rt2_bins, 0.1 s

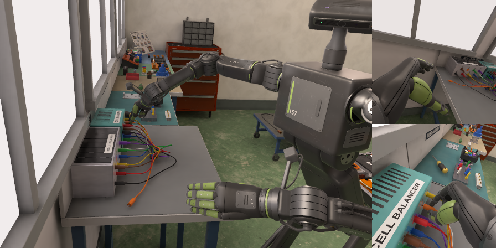R 511 -616 87, 41 -13 -90, -29 -96 0, 0, tips 15 36 124, 19 57 125, 7 45 63, -10 43 56, -22 42 51. L 526 161 191, -2 -85 -53, -96 17 -23, 96, tips 15 12 123, 21 -106 124, 4 -106 125, -13 -107 122, -28 -104 102. Base. Camera 872 685 602, -42 -83 -36, -90 42 6

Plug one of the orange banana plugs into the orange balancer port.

0 128 128 128 128 128 128 255 128 128 128 128 128 128 128 128 128 128 128 128 128 128 128 128 128 128 128 128 128 0 128 128 128 128 128 128 128 128 128 128 128 128 128 128 128 128 128 128
